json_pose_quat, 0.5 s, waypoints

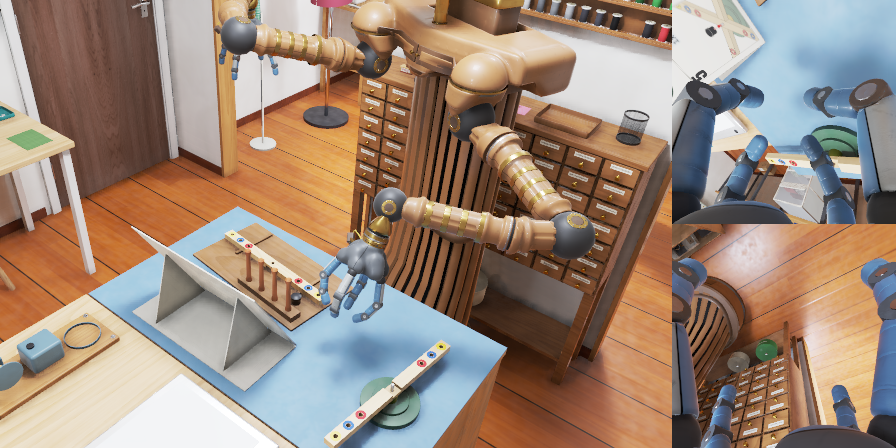R 321 -689 322, 1 0 -100, -78 -63 -1, 195, tips 0 -110 179, 109 0 179, 0 109 179, -109 0 179. L 592 427 149, 46 8 -88, -76 -48 -44, 65, tips 0 42 179, 43 0 179, -1 -42 179, -43 0 178. Base. Camera 1244 1352 1204, -45 -68 -58, -85 52 5
{"right": {"position": [0.321, -0.689, 0.322], "rotation": [0.001, -0.902, 0.431, -0.004], "gripper": 0.195, "thumb": [0.000, -0.110, 0.179], "index": [0.109, 0.000, 0.179], "middle": [0.000, 0.109, 0.179], "ring": [-0.109, 0.000, 0.179]}, "left": {"position": [0.592, 0.427, 0.149], "rotation": [0.155, -0.839, 0.487, -0.186], "gripper": 0.065, "thumb": [0.000, 0.042, 0.179], "index": [0.043, 0.000, 0.179], "middle": [-0.001, -0.042, 0.179], "ring": [-0.043, 0.000, 0.178]}, "base": [0.000, 0.000, 0.000]}

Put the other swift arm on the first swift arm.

{"right": {"rotation": [0.002, -0.902, 0.431, -0.004]}, "left": {"position": [0.606, 0.229, 0.163], "rotation": [0.202, -0.695, 0.673, -0.153], "thumb": [0.000, 0.043, 0.179], "middle": [0.000, -0.043, 0.179], "ring": [-0.043, 0.000, 0.179]}}
